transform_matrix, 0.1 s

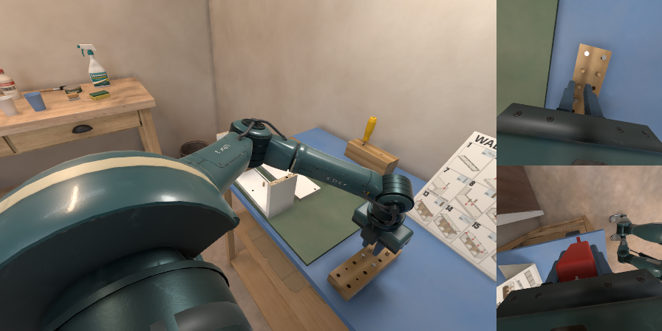R 463 -299 1012, 0 1 -100, -100 0 0, 42. L 528 197 855, 20 1 -98, -1 -100 -1, 18. Base. Head 58 36. Camera 77 74 1357, 43 69 -58, 84 -54 0
right matrix: -0.001 -1.000 0.004 0.463 -1.000 0.001 0.010 -0.299 -0.010 -0.004 -1.000 1.012; gripper: 0.042
left matrix: 0.980 -0.005 0.201 0.528 -0.007 -1.000 0.008 0.197 0.201 -0.009 -0.980 0.855; gripper: 0.018
base: 0.000 0.000 0.000
head: 1.006 0.623

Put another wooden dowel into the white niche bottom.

right matrix: -0.001 -1.000 0.004 0.462 -1.000 0.001 0.010 -0.299 -0.011 -0.004 -1.000 1.014; gripper: 0.032
left matrix: 0.979 -0.005 0.202 0.528 -0.006 -1.000 0.007 0.197 0.202 -0.008 -0.979 0.847
